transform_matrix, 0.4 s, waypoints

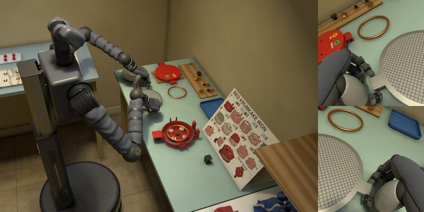R 478 -86 24, 5 26 -96, 98 -21 0, 9, tips 15 30 124, 15 64 125, 7 45 63, -10 43 56, -22 42 51. L 523 123 30, -5 -25 -97, -98 21 0, 19, tips 15 -23 124, 17 -71 125, 7 -43 69, -10 -41 59, -21 -40 54. Base. Camera -171 -1340 1295, 36 66 -66, 89 -46 4
right matrix: 0.202 0.978 0.054 0.478 0.943 -0.209 0.260 -0.086 0.265 -0.002 -0.964 0.024; gripper: 0.009; thumb: 0.015 0.030 0.124; index: 0.015 0.064 0.125; middle: 0.007 0.045 0.063; ring: -0.010 0.043 0.056; little: -0.022 0.042 0.051
left matrix: -0.202 -0.978 -0.052 0.523 -0.945 0.208 -0.253 0.123 0.258 -0.002 -0.966 0.030; gripper: 0.019; thumb: 0.015 -0.023 0.124; index: 0.017 -0.071 0.125; middle: 0.007 -0.043 0.069; ring: -0.010 -0.041 0.059; little: -0.021 -0.040 0.054
base: 0.000 0.000 0.000

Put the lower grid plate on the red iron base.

right matrix: 0.200 0.978 0.054 0.479 0.943 -0.207 0.259 -0.086 0.265 -0.001 -0.964 0.025; gripper: 0.000; thumb: 0.020 0.068 0.105; index: 0.023 0.025 0.104; middle: 0.007 0.044 0.064; little: -0.021 0.041 0.051
left matrix: -0.201 -0.978 -0.052 0.522 -0.945 0.207 -0.251 0.124 0.257 -0.001 -0.966 0.030; gripper: 0.020; thumb: 0.015 -0.022 0.124; index: 0.015 -0.072 0.125; middle: 0.006 -0.043 0.074; ring: -0.010 -0.040 0.065; little: -0.021 -0.039 0.059
